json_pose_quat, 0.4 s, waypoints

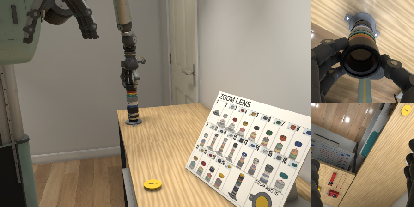R 515 45 1348, 0 0 -100, 0 100 0, 126, tips 0 -75 145, 23 74 147, 0 74 147, -23 74 147. L -126 679 1055, -2 -1 -100, 100 -8 -2, 52, tips 0 33 144, 23 -27 146, 0 -36 147, -23 -28 146. Base. Camera 1231 -270 1363, -75 61 -24, 64 77 -5
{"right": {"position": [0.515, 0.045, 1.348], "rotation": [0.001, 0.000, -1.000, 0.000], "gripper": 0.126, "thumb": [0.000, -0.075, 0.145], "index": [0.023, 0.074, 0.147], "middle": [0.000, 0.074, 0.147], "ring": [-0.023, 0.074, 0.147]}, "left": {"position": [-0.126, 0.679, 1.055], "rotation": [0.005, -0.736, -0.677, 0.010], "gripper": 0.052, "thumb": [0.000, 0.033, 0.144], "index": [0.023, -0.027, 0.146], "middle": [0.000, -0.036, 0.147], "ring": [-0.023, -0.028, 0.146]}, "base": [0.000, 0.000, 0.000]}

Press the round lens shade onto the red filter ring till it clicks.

{"right": {"rotation": [0.001, 0.000, -1.000, 0.001]}, "left": {"position": [-0.126, 0.679, 1.052], "gripper": 0.037, "thumb": [0.000, 0.008, 0.137], "index": [0.023, -0.016, 0.143], "middle": [0.000, -0.018, 0.143], "ring": [-0.023, -0.015, 0.143]}}
